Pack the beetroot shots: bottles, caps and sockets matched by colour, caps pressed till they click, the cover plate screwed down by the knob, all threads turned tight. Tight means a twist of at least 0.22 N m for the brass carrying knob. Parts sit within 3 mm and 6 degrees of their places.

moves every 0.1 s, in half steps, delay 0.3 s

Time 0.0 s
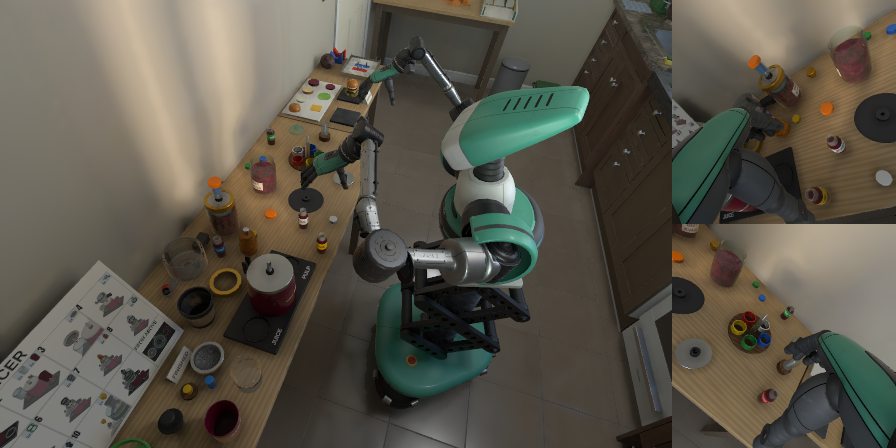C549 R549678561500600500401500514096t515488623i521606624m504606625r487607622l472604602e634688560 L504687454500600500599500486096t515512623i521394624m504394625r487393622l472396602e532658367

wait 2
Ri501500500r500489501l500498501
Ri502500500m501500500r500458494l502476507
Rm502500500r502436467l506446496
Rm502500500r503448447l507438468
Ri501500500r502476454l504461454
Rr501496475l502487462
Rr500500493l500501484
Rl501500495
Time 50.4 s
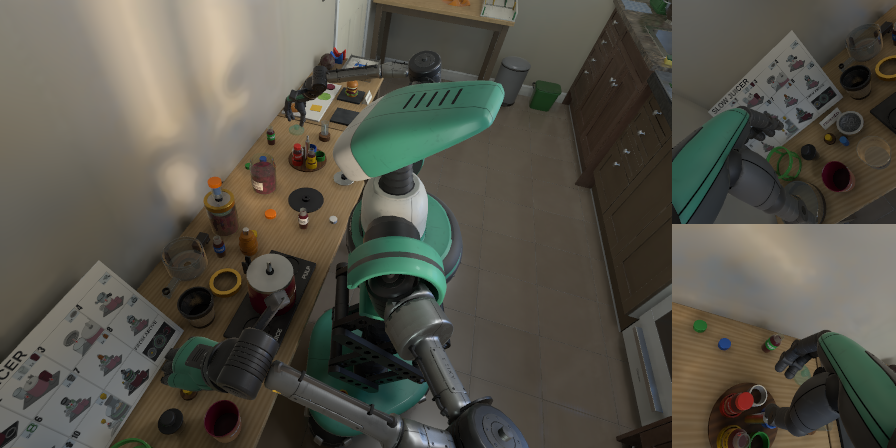C549 R475696551500600500427500569038t515520624i524573626m507573625r490540566l478539559e574629516 L459661306500600500592500460096t515512623i521394624m504394625r487393622l472396602e556640274

R478510428500496500500
R473514413500494500500
R470514405500494500500
R468514400500496500500
R468516400500496500500
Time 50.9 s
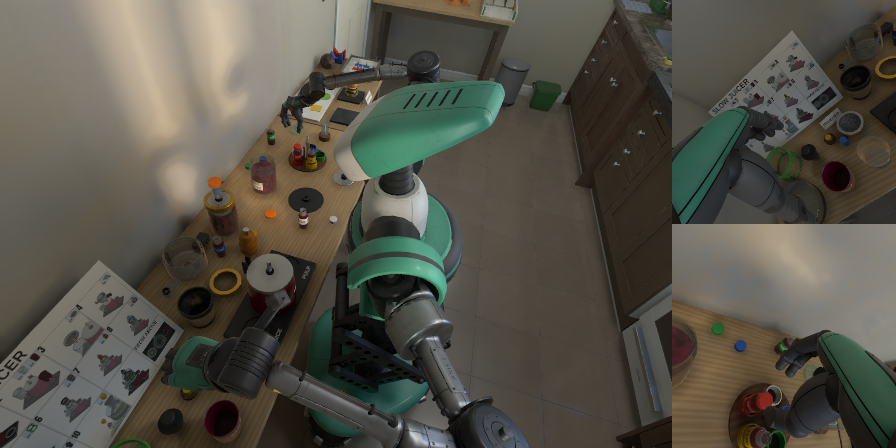C549 R472698540500600500426500568044t515517624i524576626m507576625r490540566l478539559e573629517 L459661306500600500592500460096t515512623i521394624m504394625r487393622l472396602e556640274

R468516400500494500500
R468516400498494499500
R468516400498494499500
R468518400500494500500
R470530405500494500500
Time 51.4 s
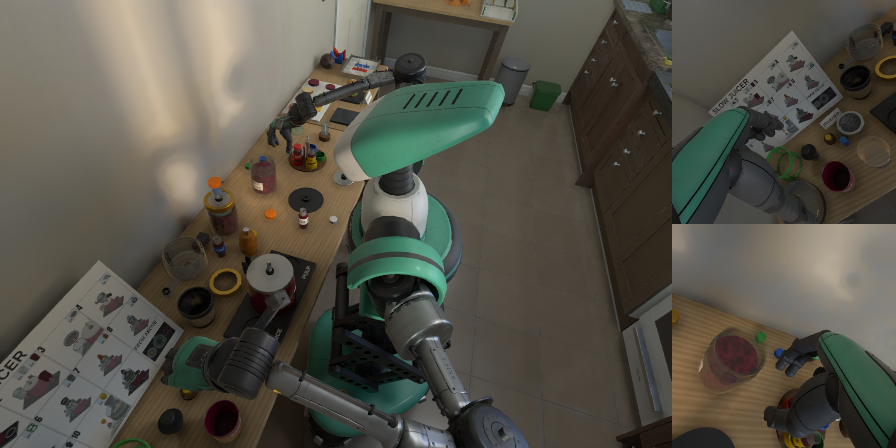C549 R464702515500600500423499564044t515517624i524576626m507576625r490540566l478539559e563635522 L459661306500600500592500460096t515512623i521394624m504394625r487393622l472396602e556640274

R472544411500494500500
R473556413
R474560416500496500500
R475562418500496500500
R475562418500494500500e427580472
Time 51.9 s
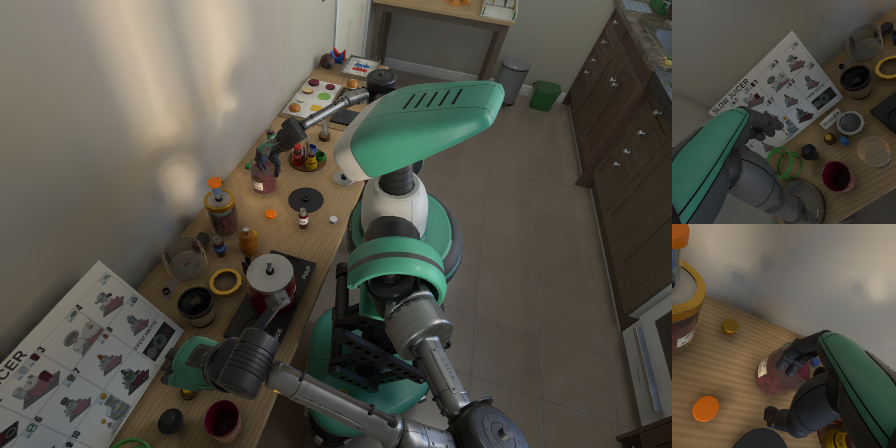C549 R455709490500600500420500560044t515517624i524576626m507576625r490540566l478539559e543652527 L459661306500600500592500460096t515512623i521394624m504394625r487393622l472396602e556640274

R475562418
R474560422499496502500
R478554428499496502500
R482548439500496500500
R488540456
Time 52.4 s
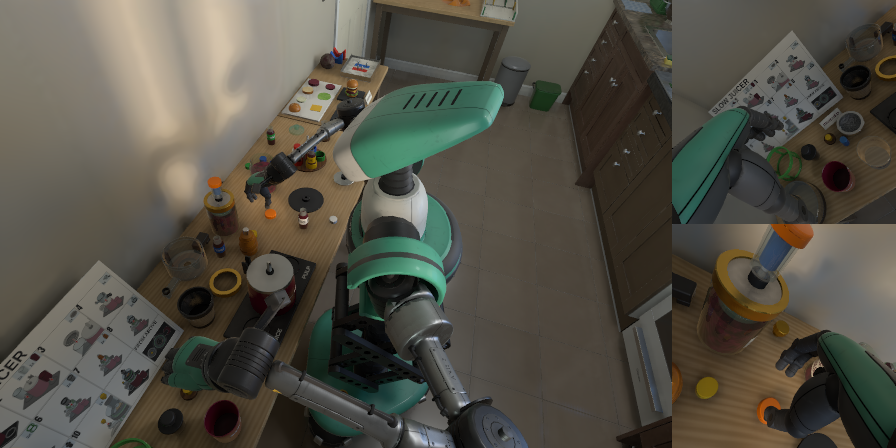C549 R448725468500600500418500558044t515517624i524576626m507576625r490540566l478539559e523674521 L459661306500600500592500460096t515512623i521394624m504394625r487393622l472396602e556641274

R492532471
R495518485499498502500
R498506495
hold
hold
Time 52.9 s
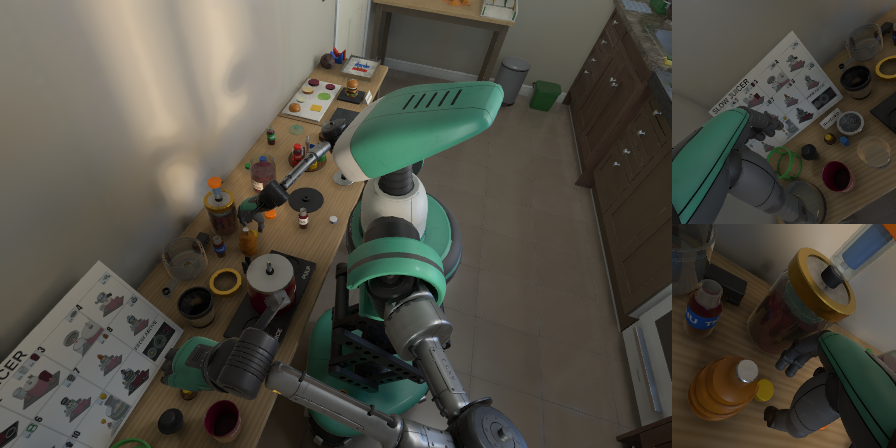C549 R444737454500600500417500556044t515517624i524576626m507576625r490540566l478539559e513687512 L459661306500600500592500460096t515512623i521394624m504394625r487393622l472396602e556641274

hold
hold
R499508502
R497516503t500504500i500496500m500497500
R497522503t501505499i500497499m500498499
R499524502t500503500i500497500m500498500
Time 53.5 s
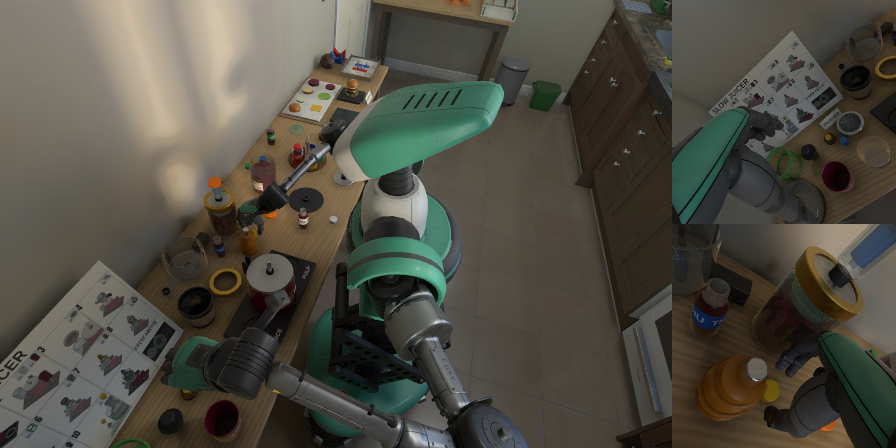C549 R444738454499600500416500555044t515517624i524576626m507576625r490540566l478539559e513687511 L459661306500600500592500460096t515512623i521394624m504394625r487393622l472396602e556641274

R500522500t500503500i500497500m500498500
R500518500t500506499i499496499m500497499r500500498l501500498
R500510500t500499500i500500499m500499500r500499500l501500500
Rt500498500i500502500r500500501
Rr500500501l500500501
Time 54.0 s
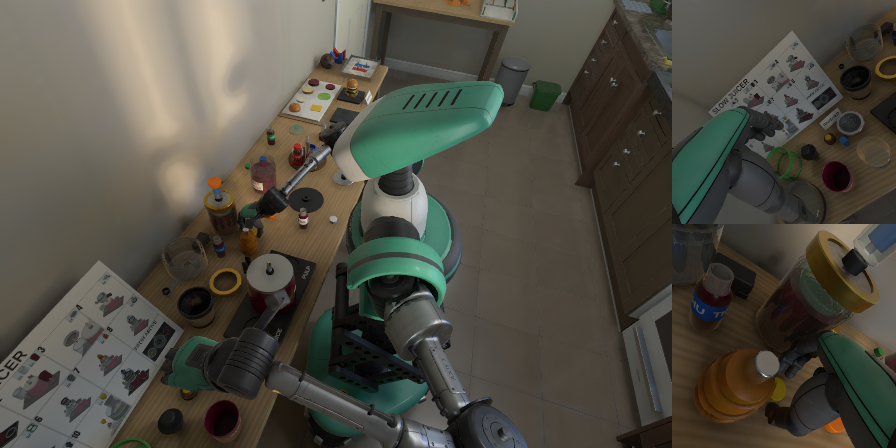C549 R443743454500600500417500555037t515521624i524573626m507574625r490540566l478539559e514689511 L459661306500600500592500460096t515512623i521394624m504394625r487393622l472396602e556641274

Rt500502500i500499500m500498500
Rt500508500i500492500m500492500
Rt500511500i500488500m500488500
Rt500511500i500489500m500488500
Rt500501500i500497500m499500500
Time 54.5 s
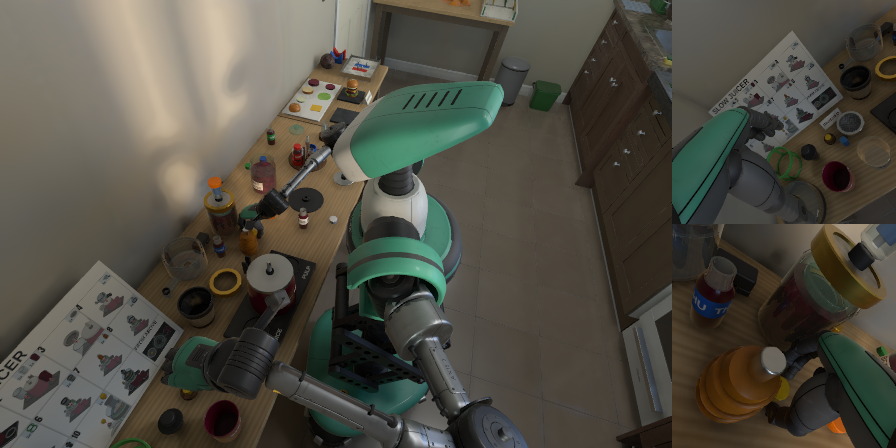C549 R443744454499600500416500555032t515524624i524571625m507570625r490540566l479539559e514689511 L459661306500600500592500460096t515512623i521394624m504394625r487393622l472396602e556641274

Rt501505498i499501499m499500498r500500499l500500499
Rt501510496i499499498m499498497r500500497l500500497
Rt502512497i499497499m500496498l501500497
R500498500t501509498i499495499r500500497
R500480500t501509498i499494499m500494499r500500497l501501498
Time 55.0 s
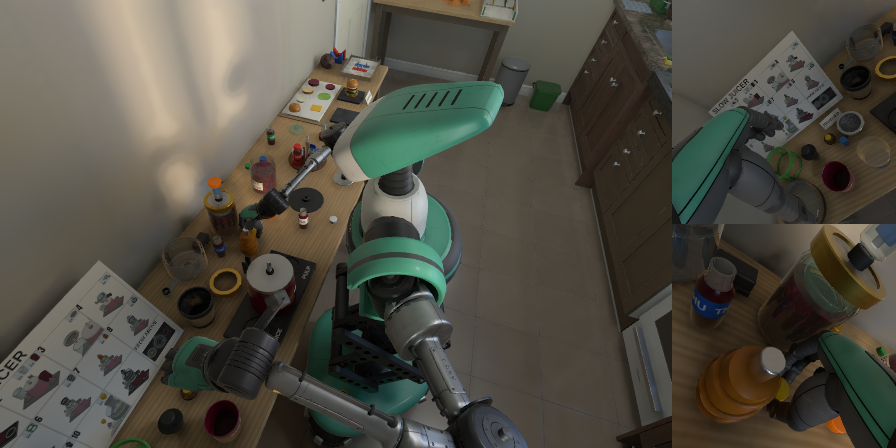C549 R443744454499600500416500555024t515527624i524566626m506566625r490540566l479539559e514689511 L459661306500600500592500460096t515512623i521394624m504394625r487393622l472396602e556641274

R501460503m500494498l501500498e494482508
R507446514500496500500r500500497l500500498e504468521
R516444530500490500500m500495498r500500497l500500498
R527446556500480500500
R537450578500470500500t500510498r500501497l500501498
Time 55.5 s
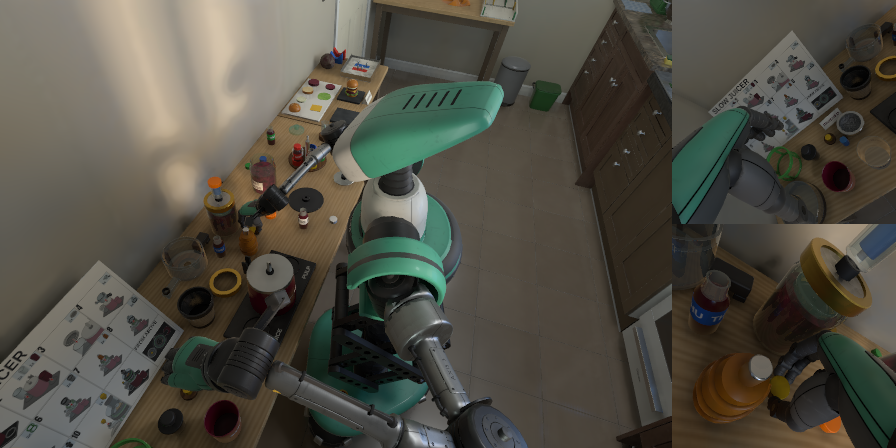C549 R443739455499600500416500555022t515528624i524566625m506565625r490540561l479540555e513688512 L459661306500600500592500460096t515512623i521394624m504394625r487393622l472396602e556641274

R546452588499466497500
R547452591499466497500
R547450591498466499500r500501499l500501499
R545450590500466500500
R546450593500466500500
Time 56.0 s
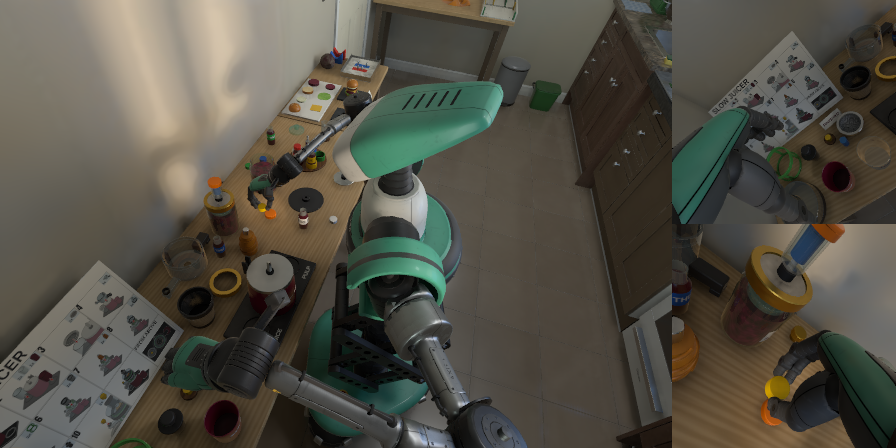C549 R452726472500600500406500535022t515528624i523566625m506565625r490541557l479541552e530668525 L459661306500600500592500460096t515512623i521394624m504394625r487393622l472396602e556641274

R544454592498466499500r499501499e600390463
R542460588497468501500e580410457
R537468582499472502500e558432459
R537480584502472501500e551470471
R539496585500470500500e551520486
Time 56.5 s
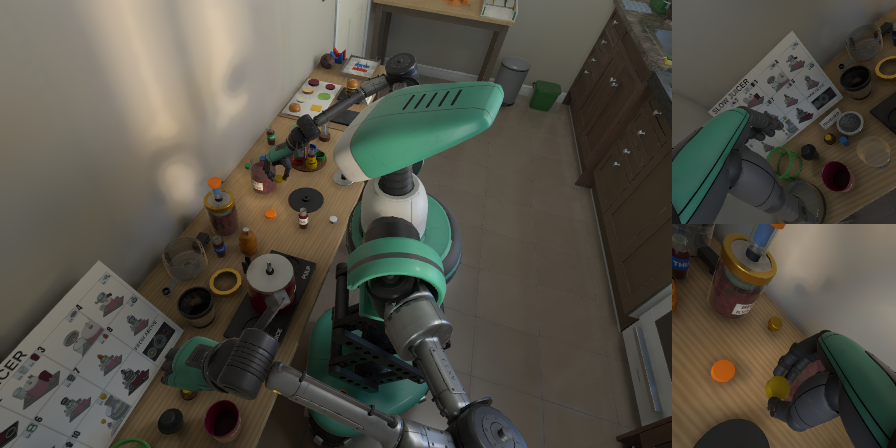C549 R464714495501600500400501504022t515528624i523566625m506565625r490542557l478542551e559635523 L459661306500600500592500460096t515512623i521394624m504394625r487393622l472396602e556641274

R540508586500468500500e551548497
R545516590500464500500
R549516596500462500500
R551516597500460500500
R547516595500462500500
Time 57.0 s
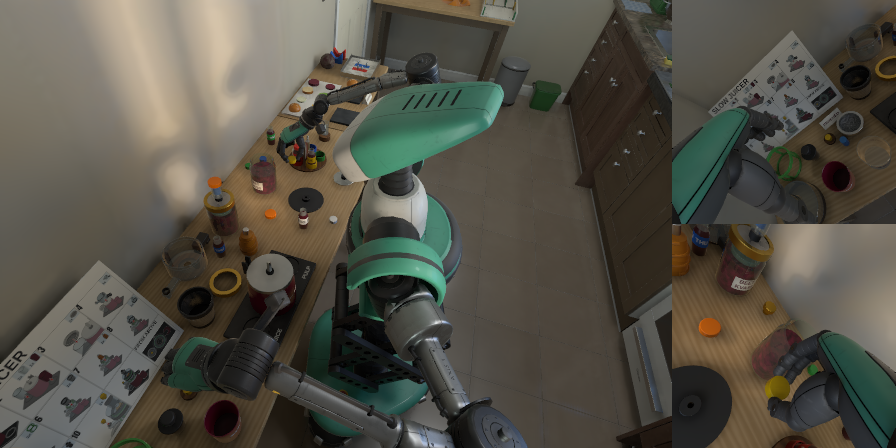C549 R476712520500600500403500475022t515528624i523566625m506565625r490542556l478542551e576634517 L459661306500600500592500460096t515512623i521394624m504394625r487393622l472396602e556641274

R544516587501464498500
R538516576501470498500
R528518557503478499500
R518520535503486499500
R508514516
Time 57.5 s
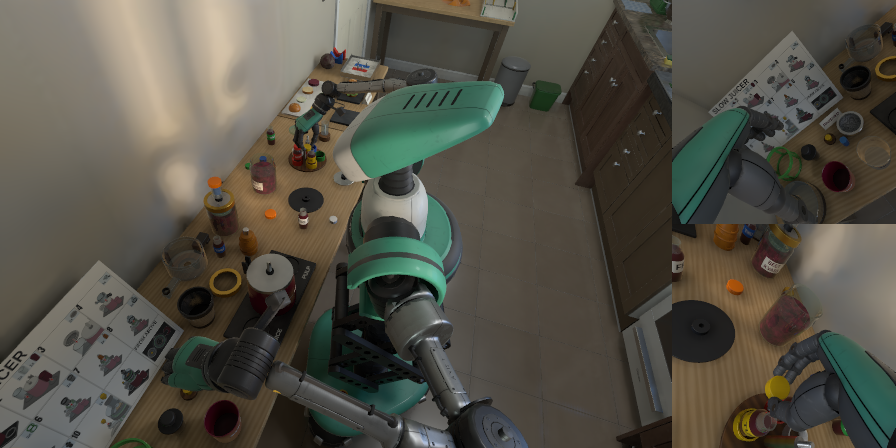C549 R487716541500600499415500448022t515528624i523566625m506565625r490542556l478542551e576643519 L459661306500600500592500460096t515512623i521394624m504394625r487393622l472396602e556641274

hold
R500500500500500500500
hold
hold
R497502497
R493506495
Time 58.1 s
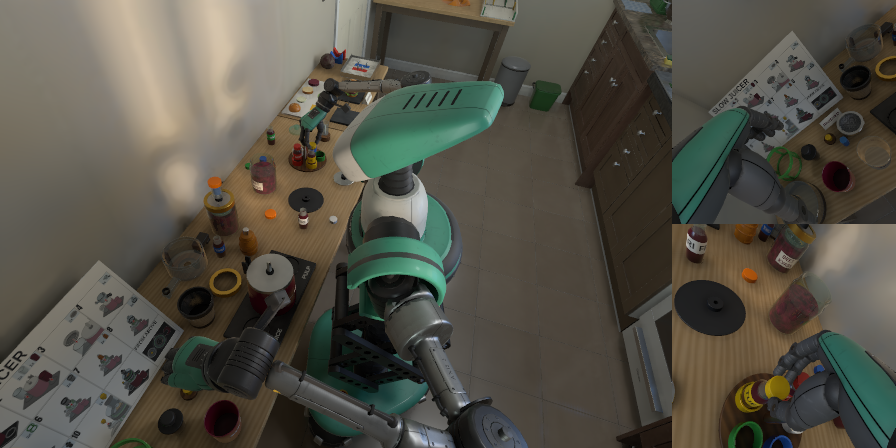C549 R490719547500600500420500441022t515528624i523566625m506565625r490542556l478542551e573646521 L459661306500600500592500460096t515512623i521394624m504394625r487393622l472396602e556641274

R495512496
R499514497
R500514500
R500514500t500510497m500496499r500501499
R500514500
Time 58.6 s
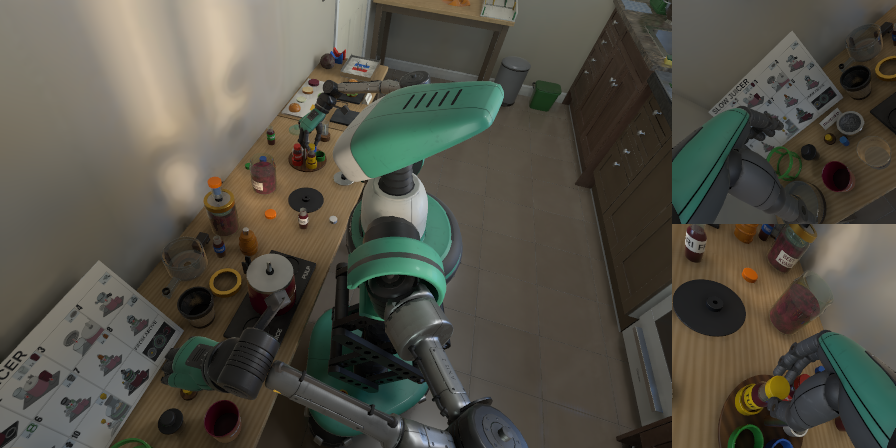C549 R489721547500600500420500441022t515528624i523566625m506565625r490542556l478542551e572646521 L459661306500600500592500460096t515512623i521394624m504394625r487393622l472396602e556641274

R500512500
hold
hold
hold
Rt500505499i500497499m500498499
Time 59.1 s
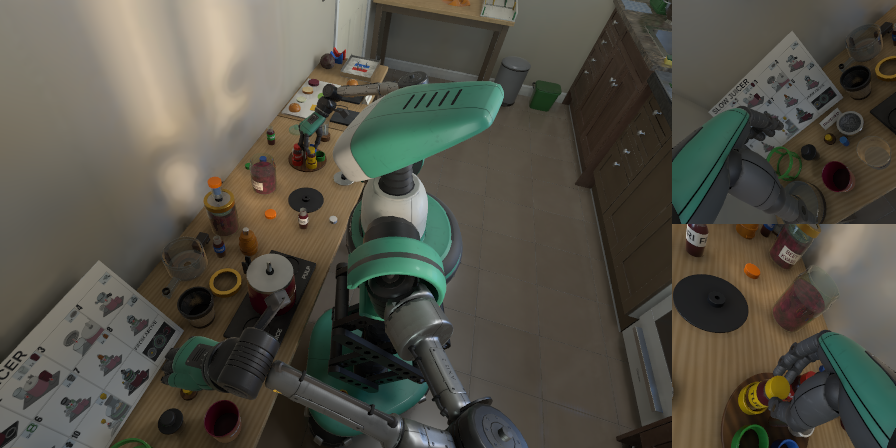C549 R489724547500600500419500441022t514528624i523566625m506565625r490543556l478542551e572647522 L459661306500600500592500460096t515512623i521394624m504394625r487393622l472396602e556641274

Rt501500500i500499500m500499500
Rt500499500i500501500m500501500
Rt500499500i500502500m500502500
Rt500498500i500503500m500503500
Rt500497500i500503500m500503500
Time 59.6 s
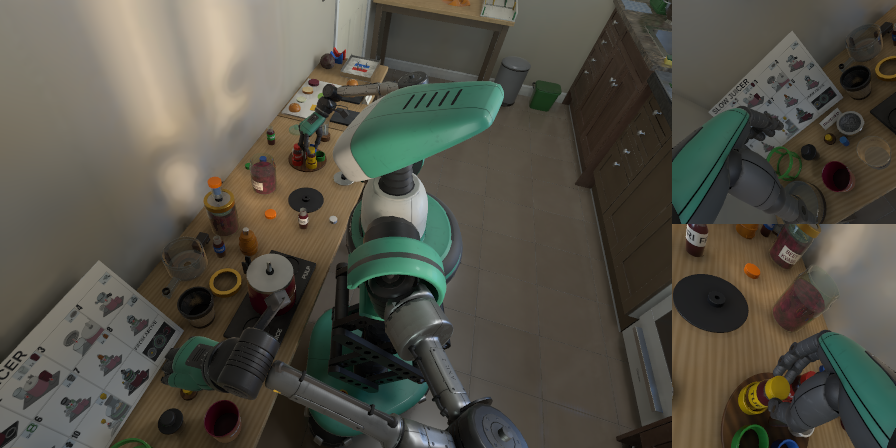C549 R489724547500600500420500441024t514527624i524566625m506566626r490543556l478542551e571647522 L459661306500600500592500460096t515512623i521394624m504394625r487393622l472396602e556641274

Rt500494500i500506500m500506500r500499504l500499502
Rt501495500l501498505
Rr500498507l500499504
hold
R500490500r500501503l500500502
R500472500r500500502
R493458486500504500500t500499500i500501500m500501500r500500502
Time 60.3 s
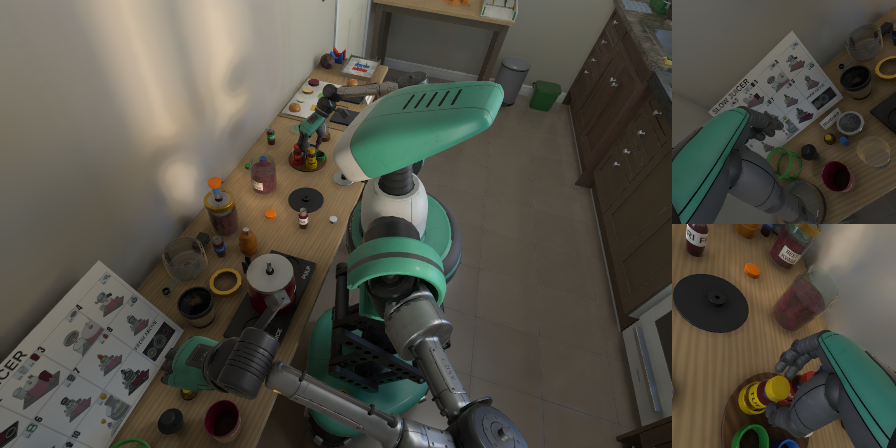C549 R489724547500600500420500441037t515521624i524573625m506573626r490541560l478540555e571647522 L459661306500600500592500460096t515512623i521394624m504394625r487393622l472396602e556641274

R480454466500514500500l500500502
R465458442500522500500r500500502
R454462423500530500500r500499501
R448464411500534500500l501500501
R445466408499536502500
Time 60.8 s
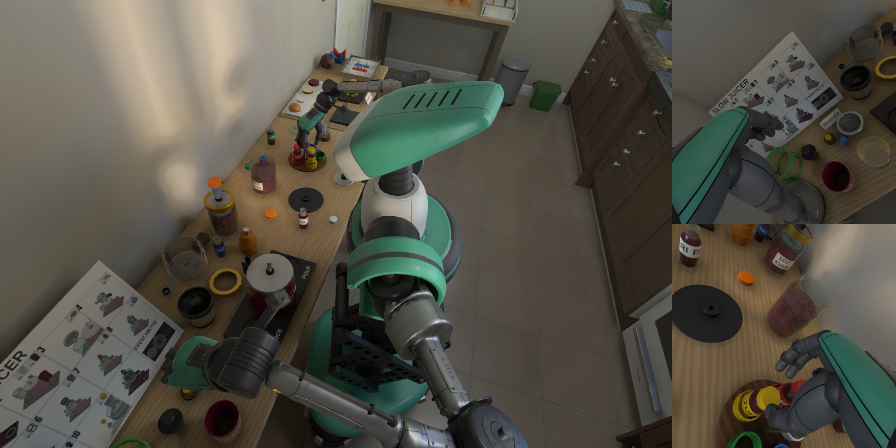C549 R487717544500600500417500444039t515520624i524574625m506574626r490541565l478540557e574645520 L459661306500600500592500460096t515512623i521394624m504394625r487393622l472396602e556641274

R445466408499536502500
R445468408498536499500l500499501
R445468408498536499500
R446468406497538501500
R446468406497538501500
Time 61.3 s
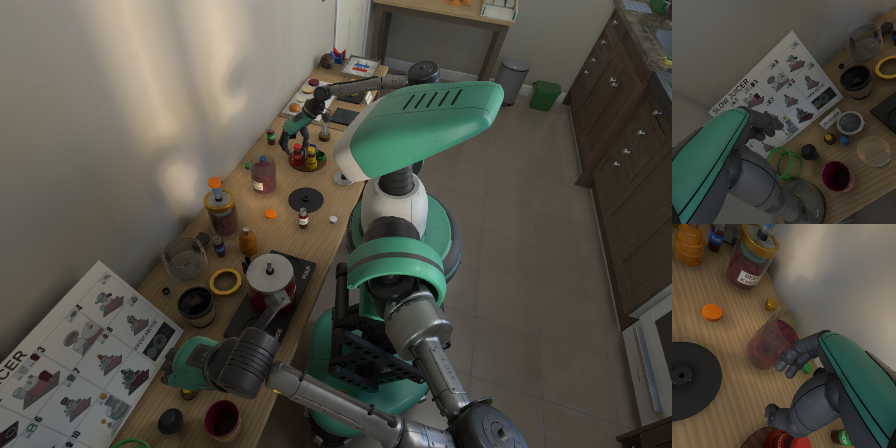C549 R474708522500600500404500471040t515520624i524574625m506574626r490540566l479540559e575636518 L459661306500600500592500460096t515512623i521394624m504394625r487393622l472396602e556641274

R446468406498536499500e439518527
R445468408500536500500e426554539
R441466411502538501500
R444468416501536503500
R451470426499532502500
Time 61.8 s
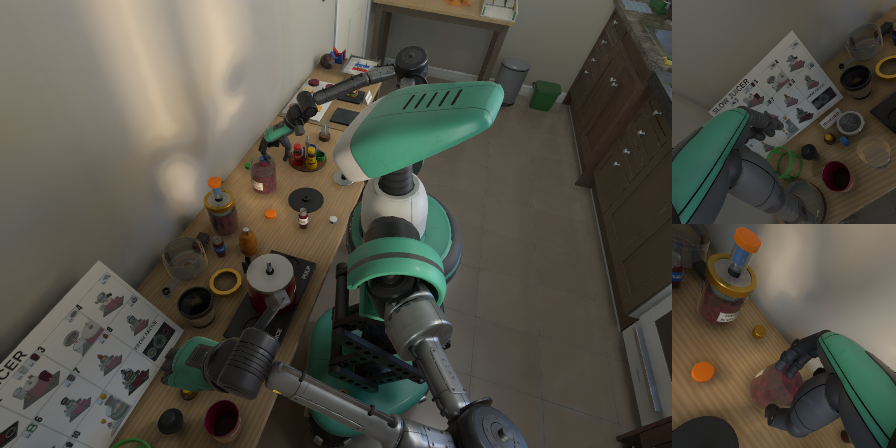C549 R460700498501600500400501502040t515520624i524574625m506574626r490540566l478539560e563629521 L459661306500600500592500460096t515512623i521394624m504394625r487393622l472396602e556641274

R455474430499530502500e363648487
R452472422500532500500e343632457
R448470411501534498500
R444470406501536498500e335554413
R444476404503536499500e357496415
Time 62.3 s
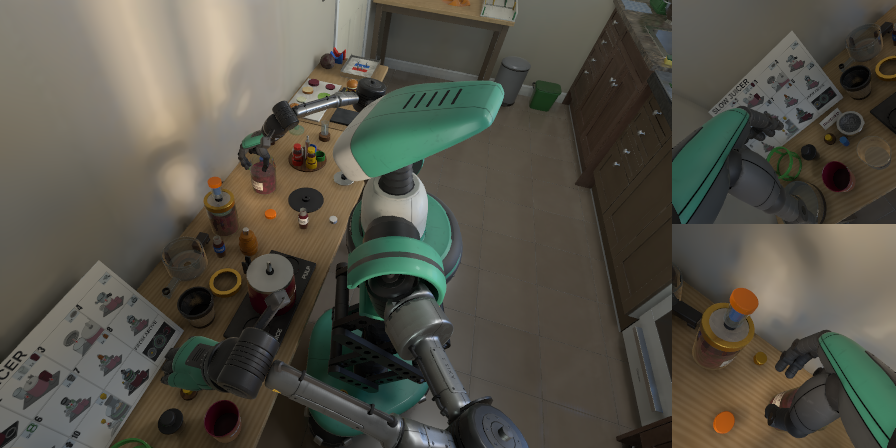C549 R446691475499600499406500535040t515520624i524574625m506574626r490540566l478539560e525667524 L459661306500600500592500460096t515512623i521394624m504394625r487393622l472396602e556640274

R446494404503534499500e383450426
R448516410503534499500e407432432
R458552429500530500500e437448444
R466578445499522502500e459470457
R474598457500518500500e470486464
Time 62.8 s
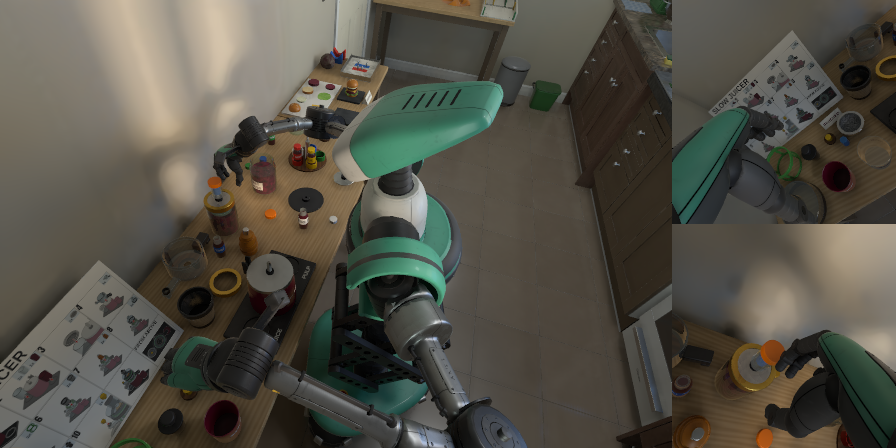C549 R433686453500600499420500560040t515520624i524574625m506574626r490540566l478539560e495669506 L459661306500600500592500460096t515512623i521394624m504394625r487393622l472396602e556641274

R477600460500516500500e472506458
R480590464497514501500e476524458
R483580467497512501500e482534460
R488566478500510500500
R491546485
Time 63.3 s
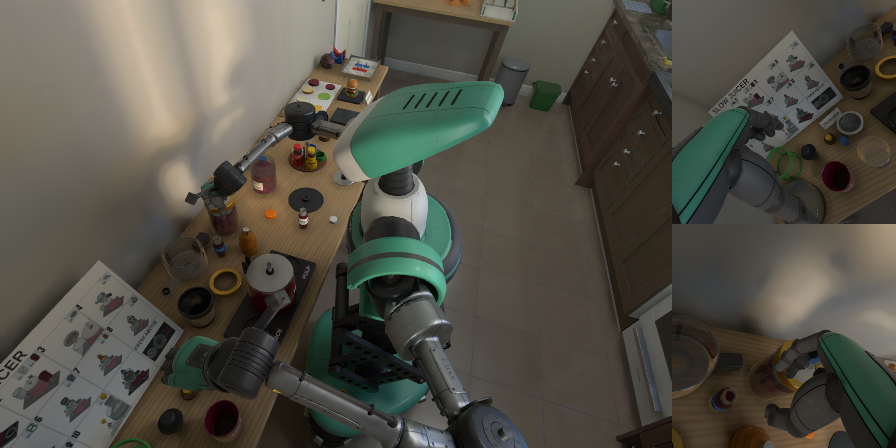C549 R424705438500600500435500576040t515520624i524574625m506574626r490540566l478539560e482662493 L459661306500600500592500460096t515512623i521394624m504394625r487393622l472396602e556641274

R497528492500502500500
hold
hold
hold
hold
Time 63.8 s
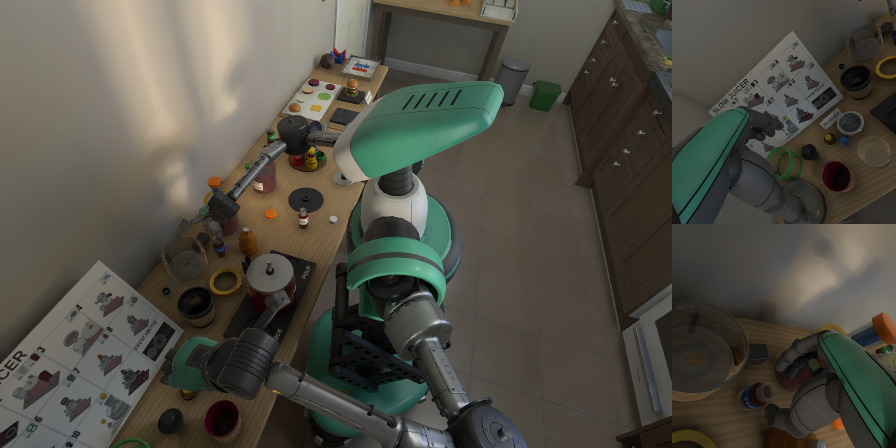C549 R420721433500600500440500580040t515520624i524574625m506574626r490540566l478539560e479669486 L459661306500600500592500460096t515512623i521394624m504394625r487393622l472396602e556641274

R499508502
R499518502t500502501i500497500m500497500
R499524502t500502500i500499500m500498499
R500524500t501507499i500496499m500496499r500501499l501500499
R500522500t500503500i500497500m500498500r500500501l501500500
R502518501t500505500m500497500r500501500l501500499
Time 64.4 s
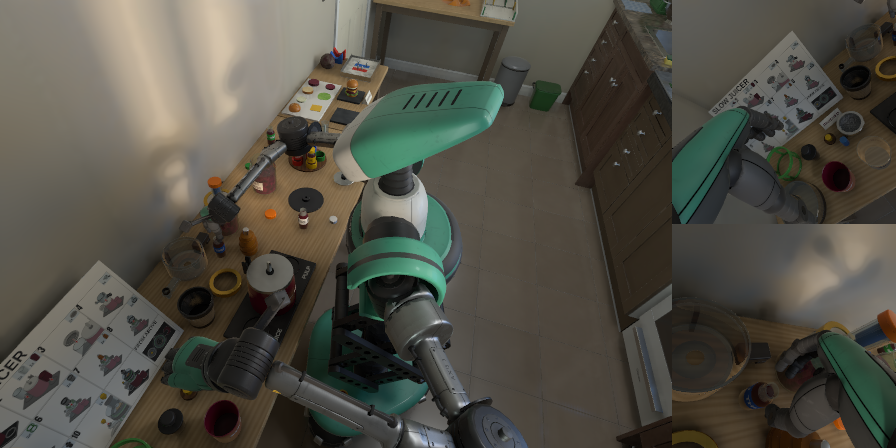C549 R420723433500600500440500580039t515520624i524574625m506574626r490540566l478539560e479669486 L459661306500600500592500460096t515512623i521394624m504394625r487393622l472396602e556641274

R502510501t500499501i500500501m500499501r500500501l500500501
Rt500503500i500499500m500498500l500501500
R500500500t500498500m500501500l500500501
Rt500502500i500496500m500497500l500500499
Rt500507500i500491500m500492500l500499500
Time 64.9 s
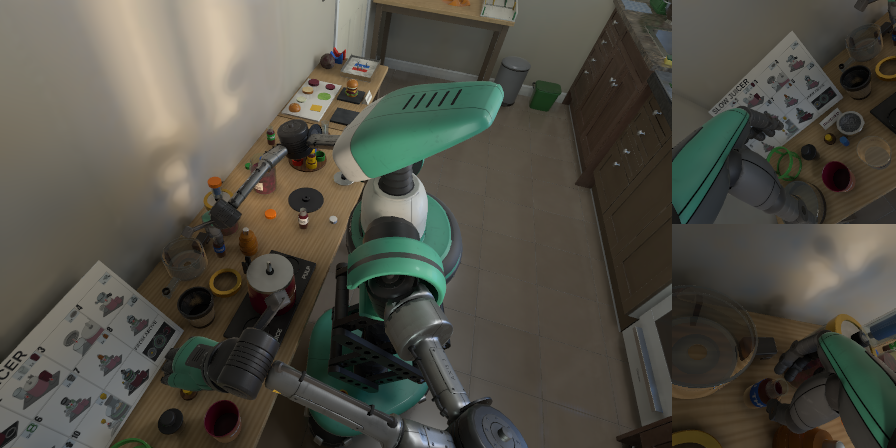C549 R420728433500600500440500580030t515525624i524570626m506569625r490540566l479539560e480672485 L459661306500600500592500460096t515512623i521394624m504394625r487393622l472396602e556641274

Rt500512500i500488500m500488500
Rt500503499i500498499m500499499
Rt500507498i499497499m500498499r500500498l500501498
Rt501514495i498495498m500496497r500500497l501500497
R500496500i499493498m500494498l501501497
R500480500t501509497i499495498m500495498r500500497l501501497
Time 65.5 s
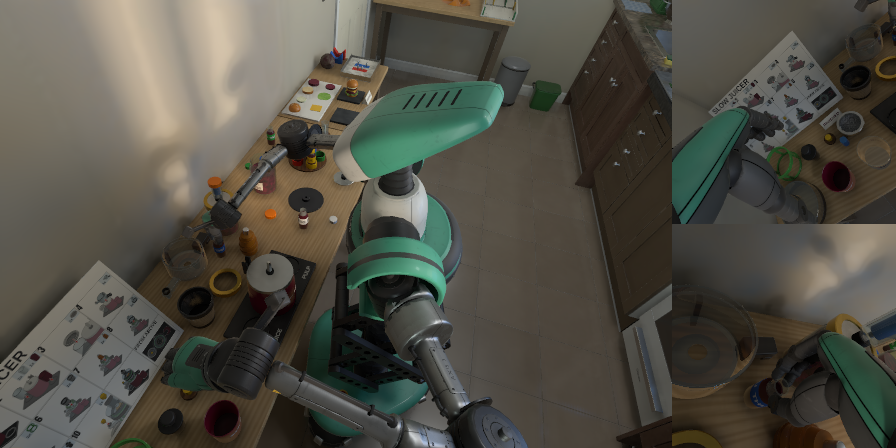C549 R420728433500600500440500580017t515530625i524562625m506563625r490540566l478538560e480672485 L459661306500600500592500460096t515512623i521394624m504394625r487393622l472396602e556641274

R499458502t501509498i499494498m500494498r500500497
R502440505l500500498e498470510
R504426510500498500500t501510497r500500497l500500498e501464518
R509412519500494500500t502513496i499493498l500500498e506456526
R514404529500492500500t502515495m499493497r500501497l500501498e511436537
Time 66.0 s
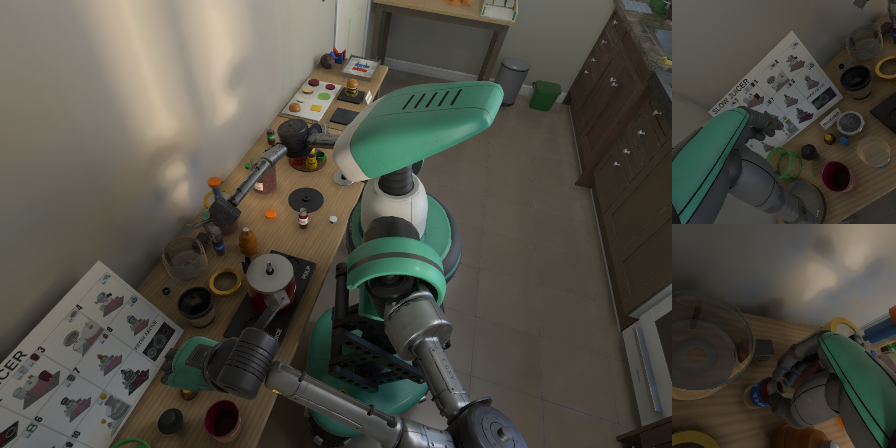C549 R420724433500600500440500580015t515533624i524562625m506562625r490540562l479540556e480670486 L459661306500600500592500460096t515512623i521394624m504394625r487393622l472396602e556641274

R516396535500492500500i499492498r500501497l500501498e517410542
R518394535500492500500l500501498e525404540
R517392537500490500500r500501498e530414536
R518396540501490498500e537426537
R521398543501490498500e539442536
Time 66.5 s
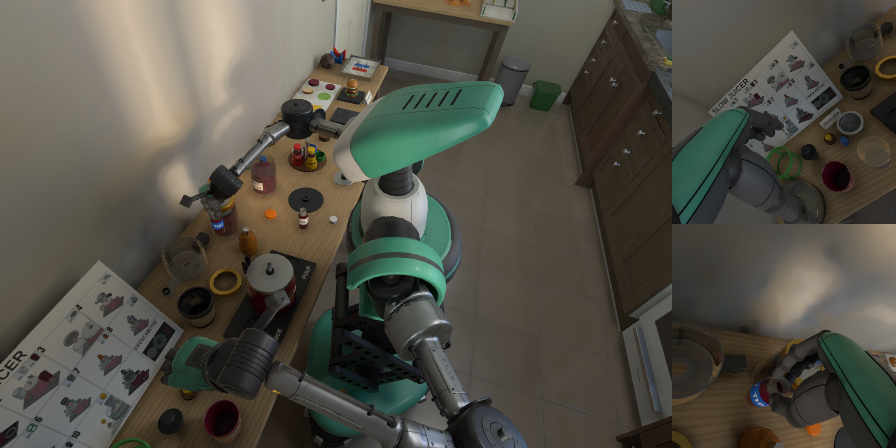C549 R423702439499600500437500577014t515533624i524562625m506562625r490541558l478541553e482656494 L459661306500600500592500460096t515512623i521394624m504394625r487393622l472396602e556641274

R524404551501488498500r499502499l500501499e548460541
R533430568501482498500
R541458584500478500500
R547492595498476499500
R550510600500476500500
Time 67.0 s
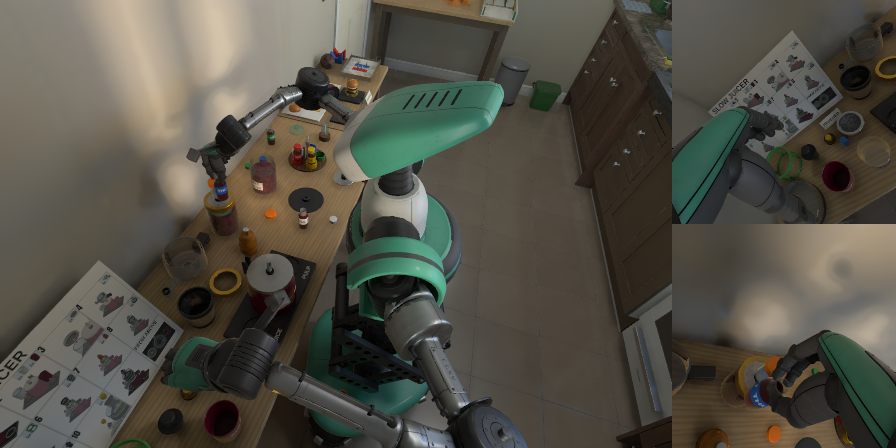C549 R429675449500600500429500571014t515533624i524562625m506562625r490542556l478541551e492638504 L459661306500600500592500460096t515512623i521394624m504394625r487393622l472396602e556640274

R550520600500476500500
R548520598500474500500
R548520598500474500500
R550520599501476498500
R550520600500476500500
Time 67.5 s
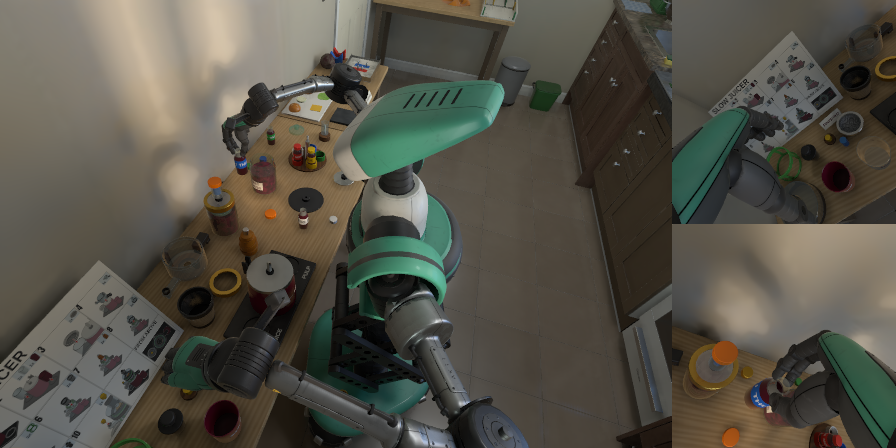C549 R440673474499600500416500554014t515533624i524562625m506562625r490543556l478542550e518644522 L459661306500600500592500460096t515512623i521394624m504394625r487393622l472396602e556640274

R550520600500474500500
R550522600500474500500e610532491
R550520600500476500500
R548520600500476500500
R550520600500474500500
